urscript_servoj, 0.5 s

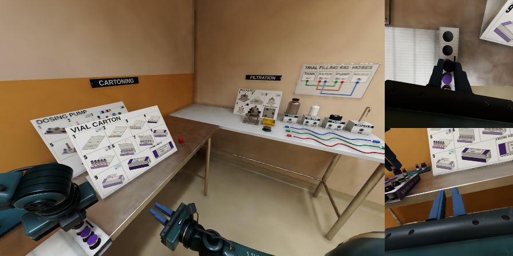R joints 10 32 -53 115 -50 -15 -103, 435 5 13, 74 67 1, 67 -74 0, 14. L joints 114 46 -117 127 75 -82 -65, 422 212 84, 34 23 -91, 56 -83 1, 21. Torso joints 358. Base. Camera 117 -28 459, 87 -28 -41, -31 -95 0
servoj([0.1720, 0.5619, -0.9192, 2.0084, -0.8789, -0.2651, -1.8037]) # right
rq_move(223) # right
servoj([1.9910, 0.8043, -2.0345, 2.2177, 1.3145, -1.4390, -1.1296]) # left
rq_move(206) # left
set_torso([0.358])
set_base([0.000, 0.000, 0.0000])

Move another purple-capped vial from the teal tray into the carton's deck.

servoj([0.1735, 0.5625, -0.9205, 2.0094, -0.8772, -0.2666, -1.8043]) # right
servoj([1.9859, 0.7916, -2.0714, 2.2165, 1.2895, -1.4095, -1.1094]) # left
rq_move(212) # left
